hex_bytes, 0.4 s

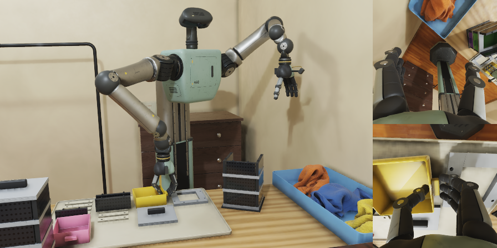R -113 563 1486, 1 100 0, 96 -1 28, 20, tips 0 -20 145, 23 18 147, 0 18 147, -23 17 147. L 475 161 1694, 0 100 0, -72 0 -69, 126, tips 0 76 145, 23 -74 147, 0 -74 147, -23 -74 147. Base. Camera 607, -1 17 99, 100 3 0

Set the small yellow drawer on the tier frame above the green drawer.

8028067F9800800800FFD8008837BF8007AB7DD8007A77DE8007AA7DD7FC7FF7FE800800800000800800800800800800800800800800800800800800800
